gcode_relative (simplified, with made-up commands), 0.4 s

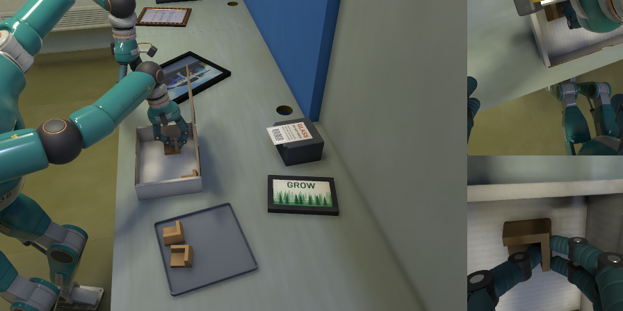R 466 278 36, 16 5 -98, 92 34 17, 5, tips 0 -11 145, 12 11 146, -12 11 146. L 339 325 175, 0 -17 -98, 0 -98 17, 126, tips 0 75 145, 12 -74 147, -12 -74 147. Base. Camera 791 -537 787, -13 72 -69, 98 17 -1

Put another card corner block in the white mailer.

T1 G91 G1 X-0.4 Y-0.3 Z7.4 A0.0 B0.0 C0.0 S9.6
T1 M100 (thumb) 0.0 -11.1 3.8
T1 M100 (index) 0.0 9.1 1.9
T1 M100 (middle) 0.0 9.2 2.0
